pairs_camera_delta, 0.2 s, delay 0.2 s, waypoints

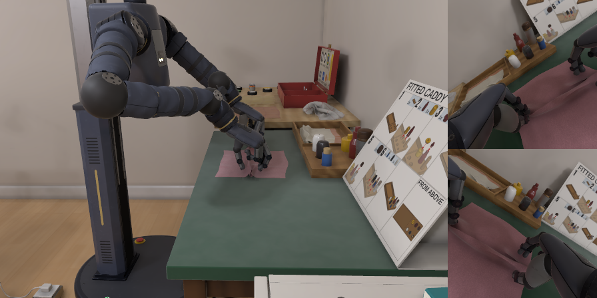R 78 46 1125, 5 92 40, 99 -1 -11, 34, tips 15 22 125, 24 71 126, 7 72 126, -10 40 66, -22 39 60. L 91 -20 1285, 2 98 17, -99 0 12, 0, tips 15 -38 124, 23 -47 125, 6 -48 125, -10 -43 56, -22 -42 51. Base. Camera 1150, -3 -96 -29

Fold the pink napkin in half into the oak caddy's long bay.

R: position x=+0 y=+7 z=+2 rotation rx=+0.3 ry=-0.2 rz=+0.6 grip=+1 thumb thumb_x=+0 thumb_y=+0 thumb_z=+0 index index_x=+0 index_y=+0 index_z=+0 middle middle_x=+0 middle_y=+0 middle_z=+0 ring ring_x=+0 ring_y=+0 ring_z=+0 little little_x=+0 little_y=+0 little_z=-1 | L: position x=+0 y=+0 z=+0 thumb thumb_x=+1 thumb_y=-9 thumb_z=-3 index index_x=-1 index_y=+4 index_z=-2 middle middle_x=+0 middle_y=+3 middle_z=-1 ring ring_x=+0 ring_y=+0 ring_z=+0 little little_x=+1 little_y=+1 little_z=+1 | base forward=+0 left=+0 turn_left=-0.1
